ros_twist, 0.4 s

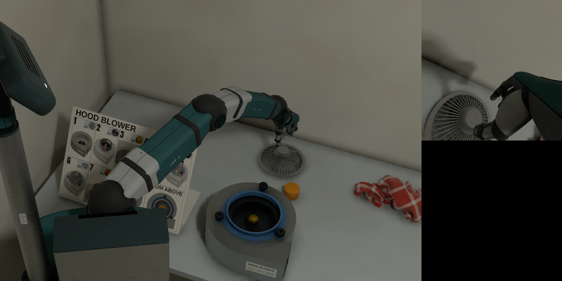R 556 -572 113, -1 1 -100, 64 -77 -1, 36, tips 15 11 124, 15 82 125, 6 43 74. Base. Camera -963 -46 1569, 72 -13 -68, -14 -99 4

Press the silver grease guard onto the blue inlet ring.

twist: {linear: {x: 0.000, y: 0.001, z: -0.032}, angular: {x: 0.00, y: 0.00, z: 0.00}}
gripper: {position: 0.036}
thumb: {thumb_x: 0.000, thumb_y: 0.000, thumb_z: 0.000}
index: {index_x: 0.000, index_y: 0.000, index_z: 0.000}
middle: {middle_x: 0.000, middle_y: 0.000, middle_z: 0.000}
cmd_vel: {linear: {x: 0.000, y: 0.000}, angular: {z: 0.000}}
